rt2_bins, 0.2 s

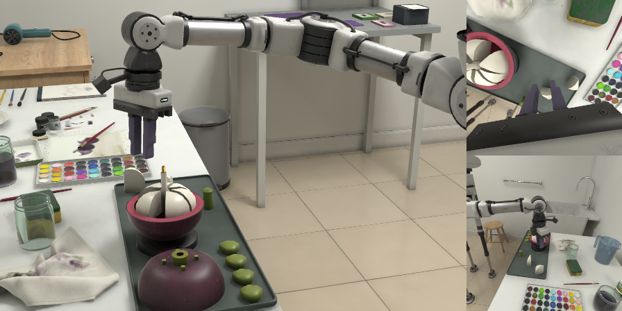R 845 -113 128, 6 8 -99, 76 -64 -1, 23. Camera 694 1032 568, -2 -93 -37, -100 2 -1

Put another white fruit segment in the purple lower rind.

0 143 95 116 129 127 82 201
